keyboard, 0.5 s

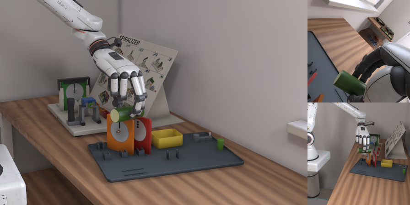R -71 455 1430, 8 99 -15, 73 -16 -67, 37, tips 21 37 177, 34 95 178, 9 95 178, -14 60 79, -31 60 72. Base. Camera 1450, 1 29 96, 100 -2 0

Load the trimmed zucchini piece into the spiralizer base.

> a14 r25 w44 i1 q18 j2 x15
